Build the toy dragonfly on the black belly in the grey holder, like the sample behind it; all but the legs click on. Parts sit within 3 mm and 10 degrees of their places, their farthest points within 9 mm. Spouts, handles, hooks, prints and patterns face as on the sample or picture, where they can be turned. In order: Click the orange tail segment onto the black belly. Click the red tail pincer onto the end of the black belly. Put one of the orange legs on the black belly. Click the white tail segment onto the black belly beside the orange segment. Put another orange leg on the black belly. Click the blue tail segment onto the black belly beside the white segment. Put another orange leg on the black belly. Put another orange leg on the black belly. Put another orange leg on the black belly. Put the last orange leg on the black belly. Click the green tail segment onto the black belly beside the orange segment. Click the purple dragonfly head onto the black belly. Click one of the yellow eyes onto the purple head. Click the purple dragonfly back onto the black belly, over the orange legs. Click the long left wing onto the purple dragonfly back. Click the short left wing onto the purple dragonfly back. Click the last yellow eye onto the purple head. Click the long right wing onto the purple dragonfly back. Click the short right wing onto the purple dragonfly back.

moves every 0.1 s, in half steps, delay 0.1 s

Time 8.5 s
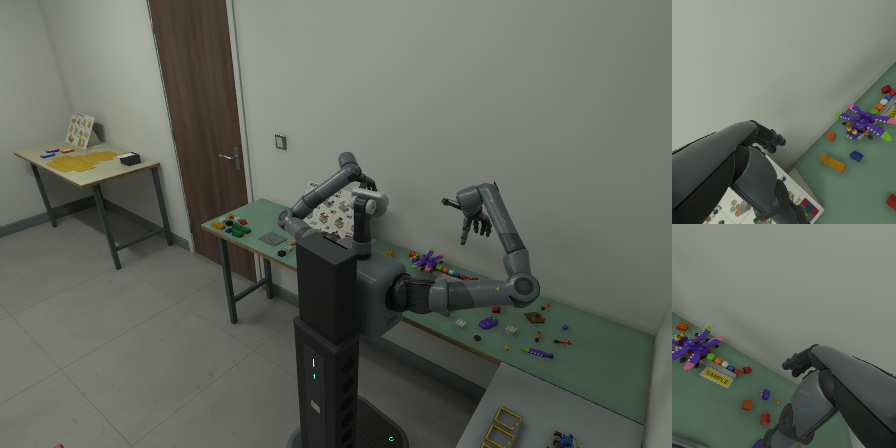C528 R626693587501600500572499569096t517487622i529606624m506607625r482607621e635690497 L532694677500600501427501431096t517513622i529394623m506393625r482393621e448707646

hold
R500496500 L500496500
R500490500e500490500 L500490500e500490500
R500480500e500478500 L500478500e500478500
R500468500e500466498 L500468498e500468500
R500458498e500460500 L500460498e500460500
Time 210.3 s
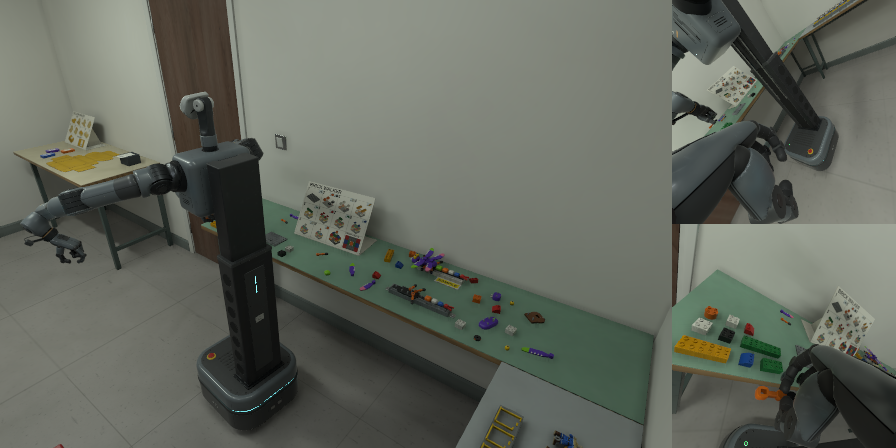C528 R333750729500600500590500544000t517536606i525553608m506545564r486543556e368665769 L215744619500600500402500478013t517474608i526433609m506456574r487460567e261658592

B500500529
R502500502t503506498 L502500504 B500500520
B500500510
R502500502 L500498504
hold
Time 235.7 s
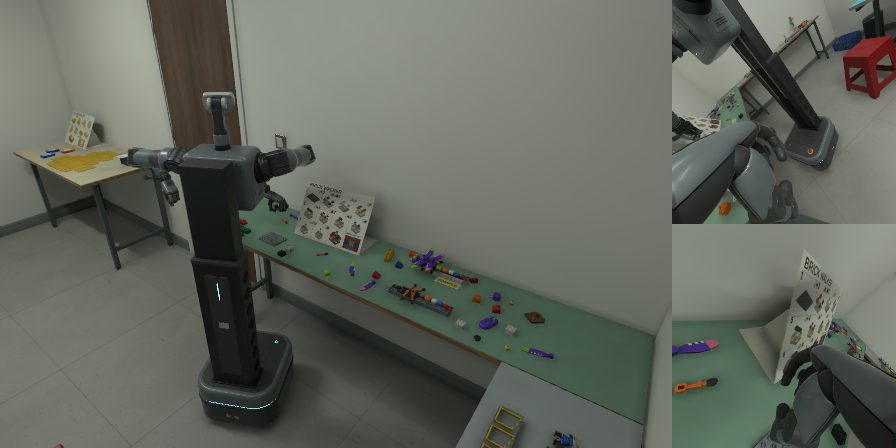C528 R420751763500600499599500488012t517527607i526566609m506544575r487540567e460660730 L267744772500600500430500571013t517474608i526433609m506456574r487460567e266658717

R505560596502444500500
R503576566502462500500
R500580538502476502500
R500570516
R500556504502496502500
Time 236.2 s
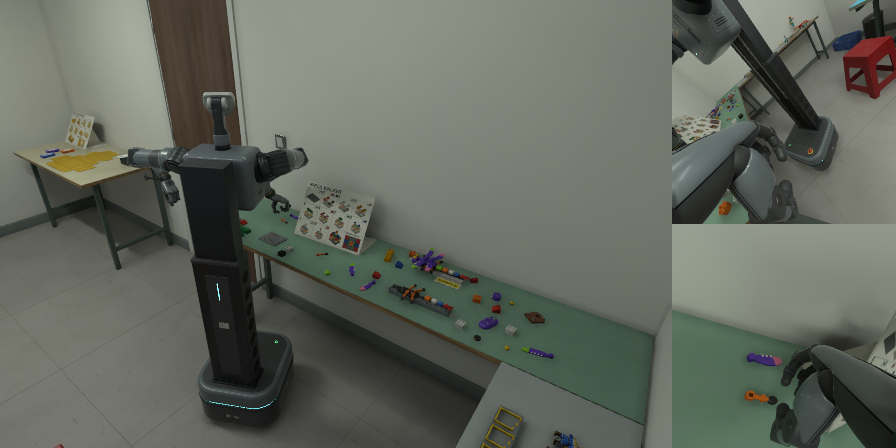C528 R421766785500600499595500531012t517527607i526566609m506544575r487540567e451666731 L267744773500600500430500571013t517474608i526433609m506456574r487460567e266658717

R500536500
R500518500
R500506500502500500500
R500502498
hold
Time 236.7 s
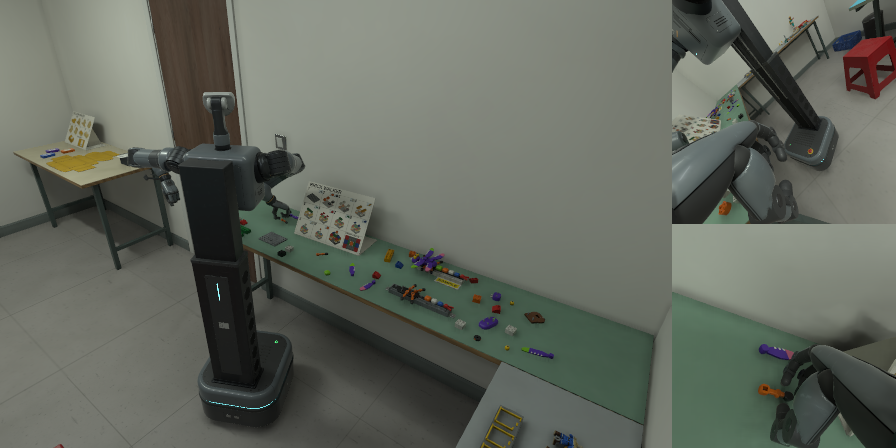C528 R421775786500600500594500533012t517527607i526566609m506544575r487540567e447672730 L267744773500600500430500571013t517474608i526433609m506456574r487460567e266658717

hold
R512504498
R522510498
R524512498500502500500
R518512496
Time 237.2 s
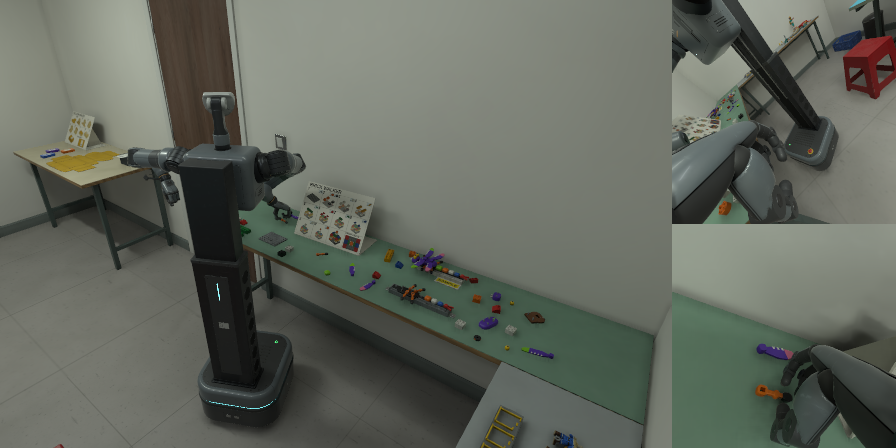C528 R423776786500600500594500533012t517527607i526566609m506544575r487540567e449672730 L267744772500600500430500571013t517474608i526433609m506456574r487460567e266658717

R510514498
R504516500
R500514500
R498512500
R500510500
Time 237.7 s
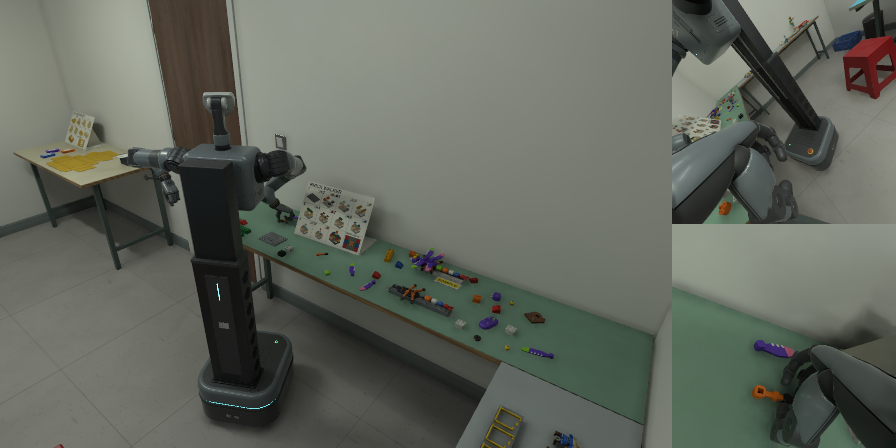C528 R426780785500600500595500532012t517527607i526566609m506544575r487540567e449674729 L267744773500600500430500571013t517474608i526433609m506456574r487460567e266658717

R502510498
hold
hold
Rt500500501
hold
Rt500502501i500498501
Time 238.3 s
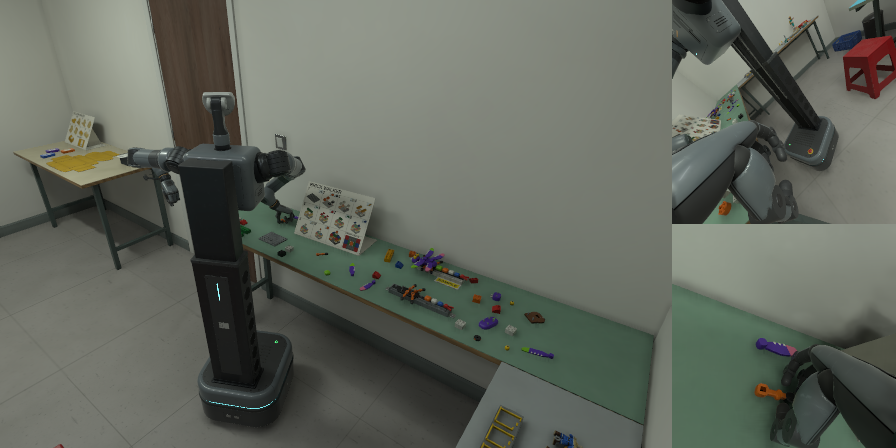C528 R426781785500600500595500532012t517527607i526566608m506544575r487540567e448675728 L267744772500600500430500571013t517474608i526433609m506456574r487460567e266658717

Rt500504501i499496501
hold
Rt500504500i499495500
Ri499495500
Ri499495500
Rt500497500i499495500
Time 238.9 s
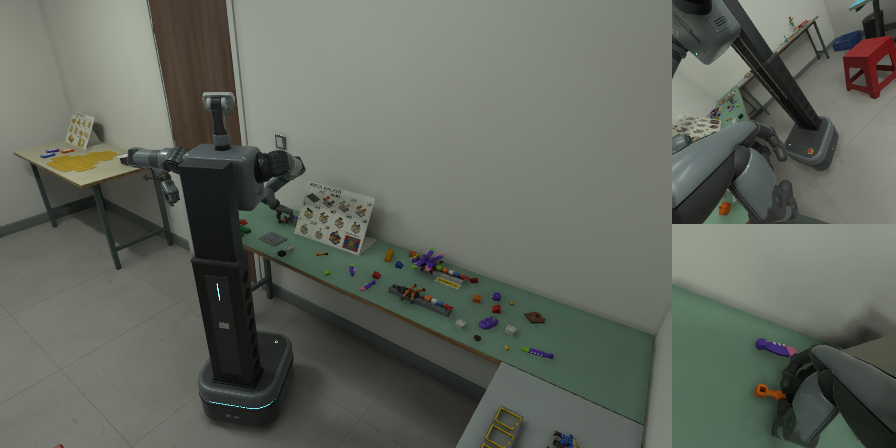C528 R426781785500600500595500532005t517531607i525561609m506544575r487540567e448675729 L267744772500600500430500571013t517474608i526433609m506456574r487460567e266658717

Ri499496500
Ri500496501
Ri500496501
Rt500498501i500496501
Ri499495500
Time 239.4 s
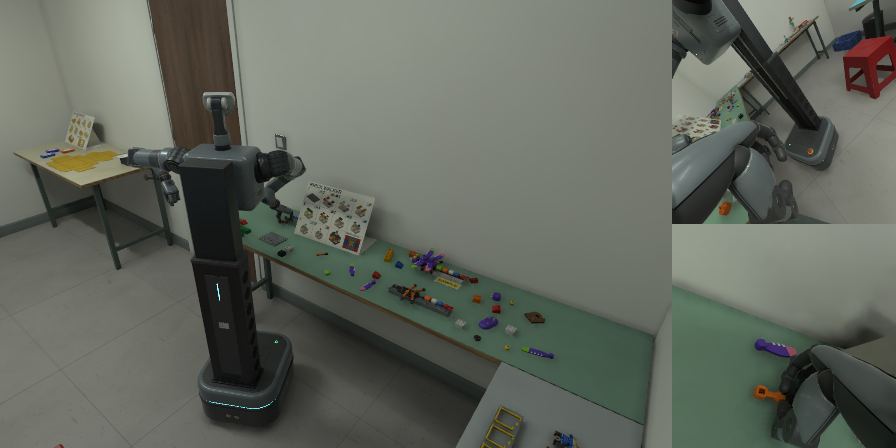C528 R426781786500600501595500532005t517528607i525555609m506544575r487540567e448675728 L267744772500600500430500571013t517474608i526433609m506456574r487460567e266658717

R496506498t500502500i500499499
Rt501505499i500497498m500500498r500500498
Rt501508498i500495497m500500497r500500497
Rt501507498
Rt501507498i500494497m500500497r500500497
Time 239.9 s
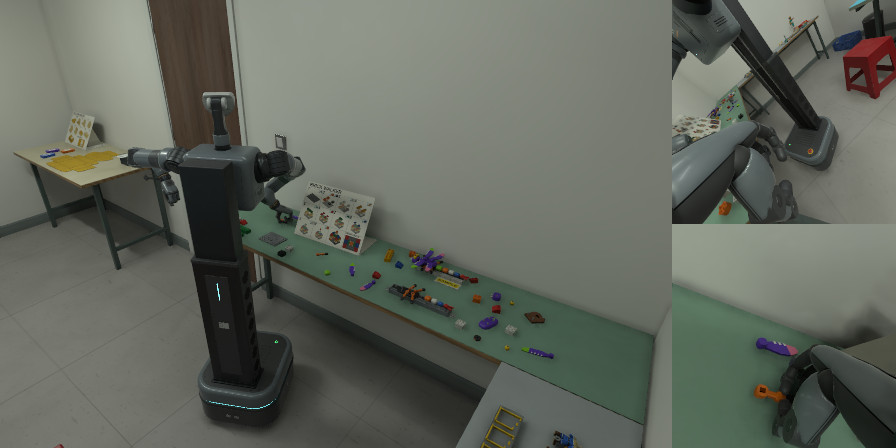C528 R425781785500600500595500532000t517531606i524551607m506544573r487540565e448675728 L267744772500600500430500571013t517474608i526433609m506456574r487460567e266658717

Rm500500497r500500497
Ri499494497m500500497
Rt501507499m500500497r500500497
hold
R500500498m500500497r500500497
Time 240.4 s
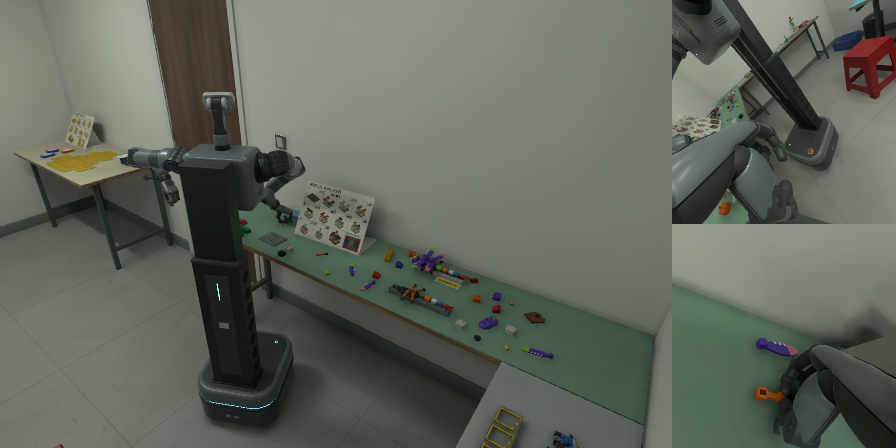C528 R426781786500600500595500532000t517533606i524550607m506544569r487540561e448675728 L267744772500600500430500571013t517474608i526433609m506456574r487460567e266658717

R500478498
R500450498
R500422492500504500500t502507498i499492496m500500497r500501498
R498406480500510500500
R493398456500524500500
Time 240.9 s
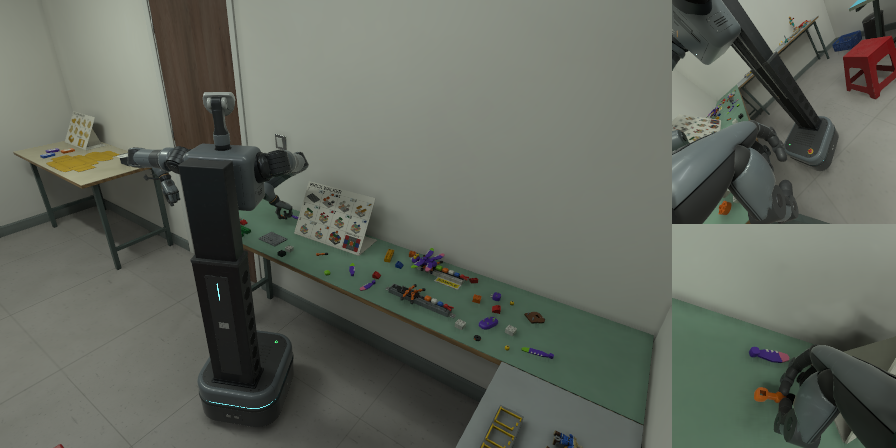C528 R425771785500600500595500531000t516534607i524551608m506544565r487541558e453668730 L267744773500600500430500571013t517474608i526433609m506456574r487460567e266658717

R489404430500538500500t502507497m500501499r500502499
R485432402498554500500
R481462384498564500500
R478484376498568498500
R478496376498568498500
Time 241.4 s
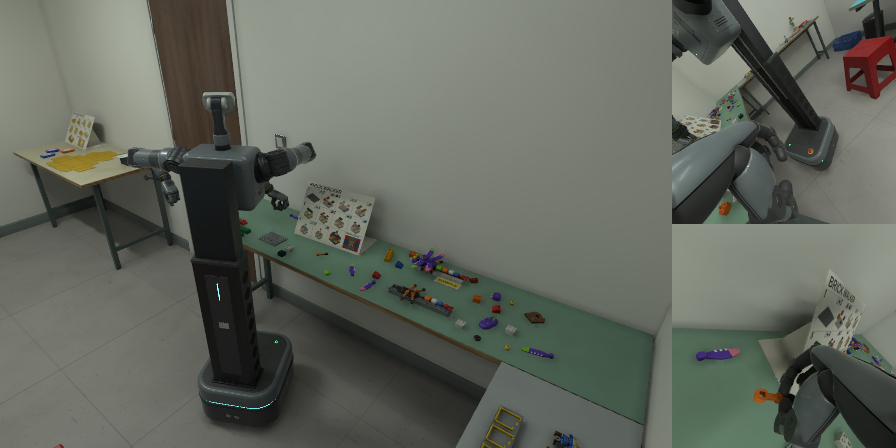C528 R422751764499600501600501493000t516533607i524550609m506545563r486543556e462658730 L267744772500600500430500571013t517474608i526433609m506456574r487460567e266658717

R481500386498562500500
R485502402498552500500e524540480
R487502424498542500500
R491502444498532500500
R494500470498518500500
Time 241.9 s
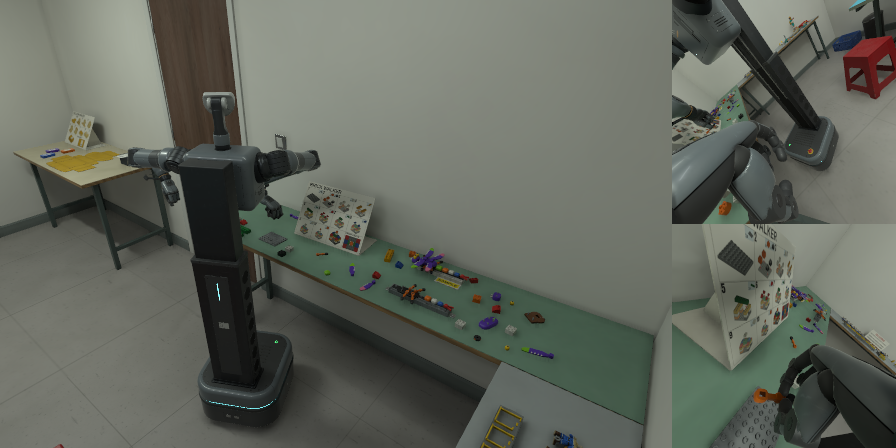C528 R417751736500600501582501443000t516533607i524550609m506545563r486543556e468667725 L267744772500600500430500571013t517474608i526433609m506456574r487460567e266658717

R498500488
R500500498
hold
hold
B500500504
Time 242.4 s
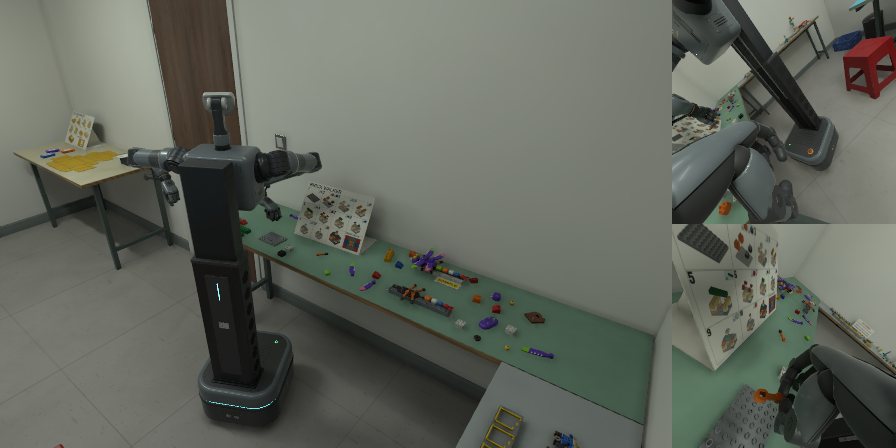C528 R417751733500600501579500439000t516533607i524550609m506545563r486543556e469668724 L267744773500600500430500571013t517474608i526433609m506456574r487460567e266658717

B500500512
B500500523
R498500500 L498500498 B500500534
B500500542
L496500498 B500500549
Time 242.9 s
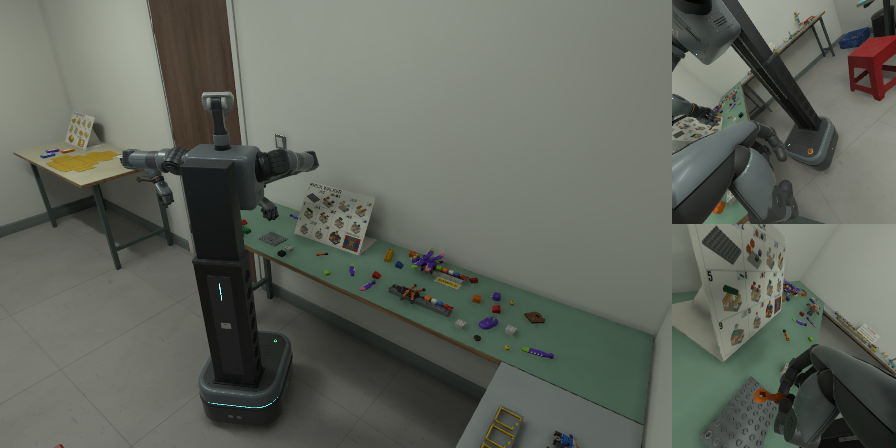C528 R411751736500600500583500445000t516533607i524550609m506545563r486543556e464668729 L258744764500600500425500566013t517474608i526433609m506456574r487460567e262658710

L498500498 B500500556
R498500500 B500500562
L500500498 B500500568
B500500573
B500500578
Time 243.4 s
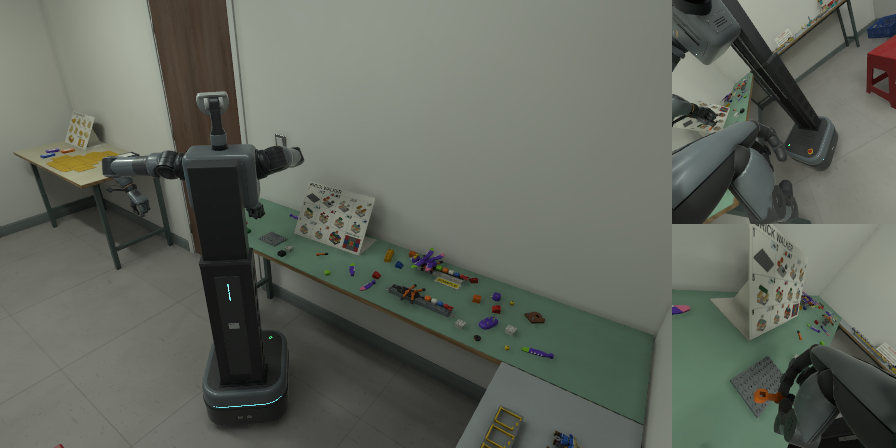C528 R390751741500600500593500464000t516533607i524550609m506545563r486543556e445668746 L236744734500600500412500548013t517474608i526433609m506456574r487460567e252658684

R500498498500498500500 B500500581
L500500498 B500500583
B500500584
B500500584
B500500583
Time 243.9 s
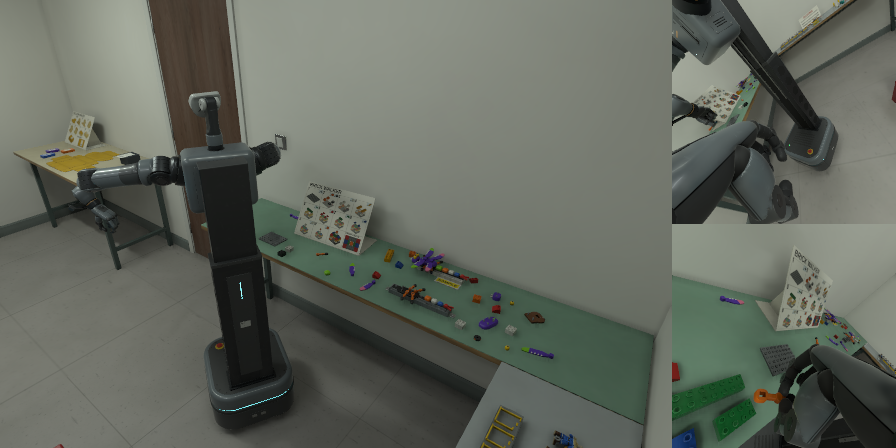C528 R363751740500600500600500495000t516533607i524550609m506545563r486543556e414668761 L217745687500600500402500519013t517474608i526433609m506456574r487460567e248658645

B500500581
B500500578
B500500573
B500500567
B500500561
